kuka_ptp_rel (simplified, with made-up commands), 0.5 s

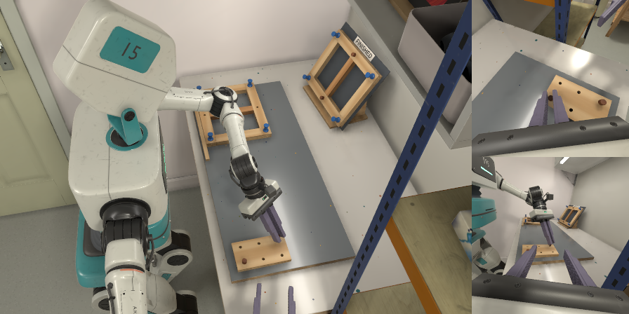R joints -2 91 -29 91 -2 70 -119, 389 -323 128, 25 95 -21, 97 -25 0, 70. L joints 71 11 -83 103 -130 72 42, 449 -127 58, 35 -42 -84, -77 -64 0, 13. Torso joints 320. Base. Camera 213 -773 1230, 10 63 -77, 99 -16 0

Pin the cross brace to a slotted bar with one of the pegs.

L: PTP_REL {A1 3.68, A2 7.15, A3 5.11, A4 9.55, A5 5.26, A6 6.04, A7 2.12}
L: GRIP(0.0)
